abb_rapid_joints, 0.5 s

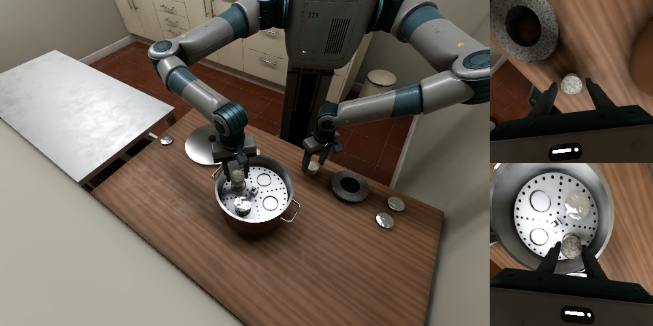R joints 84 44 -89 96 -95 87 -147, 636 -263 941, 0 0 -100, 33 -94 0, 51. L joints 95 13 -121 112 82 -61 135, 480 17 841, 0 0 -100, 57 -82 0, 72. Torso joints 741. Base. Camera 1054 -147 1586, -59 -12 -80, -16 99 -4
T_ROB_R: MoveAbsJ [84.0,43.6,-89.2,96.3,-94.8,86.9,-146.7], vmax, fine, tool0;
T_ROB_R: g_MoveTo 51.2;
T_ROB_L: MoveAbsJ [94.5,13.0,-121.4,112.3,81.8,-60.6,135.1], vmax, fine, tool0;
T_ROB_L: g_MoveTo 72.1;
Set_torso [741.4];
Set_base [0.0,0.0,0.0];

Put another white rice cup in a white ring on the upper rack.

T_ROB_R: MoveAbsJ [81.9,43.3,-89.8,95.8,-96.7,84.8,-146.8], vmax, fine, tool0;
T_ROB_R: g_MoveTo 49.4;
T_ROB_L: MoveAbsJ [93.8,12.9,-121.7,112.0,80.8,-60.3,135.3], vmax, fine, tool0;
